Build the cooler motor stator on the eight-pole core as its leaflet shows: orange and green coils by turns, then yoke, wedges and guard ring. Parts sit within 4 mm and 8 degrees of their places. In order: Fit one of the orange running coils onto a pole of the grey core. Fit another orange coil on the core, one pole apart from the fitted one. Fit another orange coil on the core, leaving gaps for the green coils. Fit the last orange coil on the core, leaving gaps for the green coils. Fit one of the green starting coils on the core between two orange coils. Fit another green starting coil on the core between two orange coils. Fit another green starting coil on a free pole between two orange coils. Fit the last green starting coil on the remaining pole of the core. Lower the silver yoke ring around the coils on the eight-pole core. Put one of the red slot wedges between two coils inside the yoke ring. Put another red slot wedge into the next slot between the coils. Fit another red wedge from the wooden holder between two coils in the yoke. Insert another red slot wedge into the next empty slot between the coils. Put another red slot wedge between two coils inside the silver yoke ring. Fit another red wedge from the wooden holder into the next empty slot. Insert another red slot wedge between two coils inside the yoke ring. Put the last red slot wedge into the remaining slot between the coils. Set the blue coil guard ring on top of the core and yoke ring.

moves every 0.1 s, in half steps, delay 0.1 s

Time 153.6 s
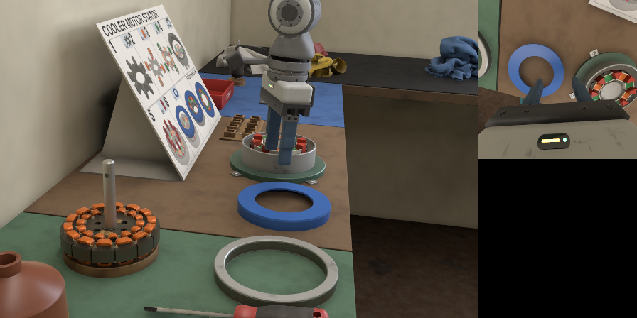C520 R518578465497600500485499599058e574446450

R509508455498530495500
R503518477499514497500
R502526488
R501520494
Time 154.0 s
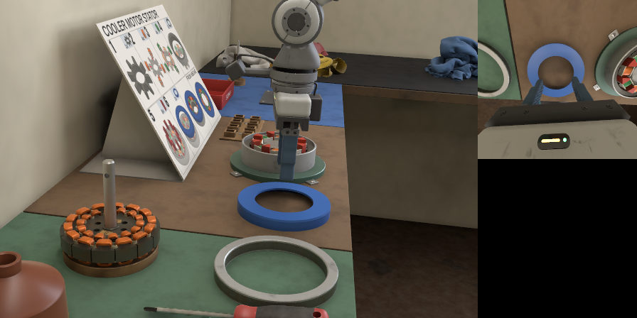C520 R519580457500600500503500600058e572447447

R501508498
hold
hold
hold
R502510501
